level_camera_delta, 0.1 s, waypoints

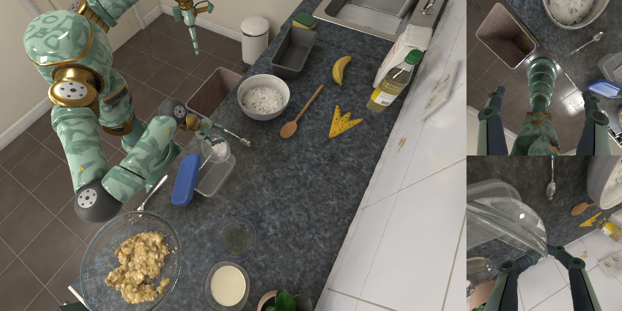R -69 564 328, 62 79 0, 53 -42 73, 0, tips 0 -4 94, 0 4 96. L -140 427 578, 0 100 0, 20 0 -98, 83, tips 0 50 96, 0 -49 97. Camera 716, -6 90 44, 100 7 0

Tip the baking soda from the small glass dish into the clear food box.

R496501491521510492501t500522483i500468468 L500500500500500500500
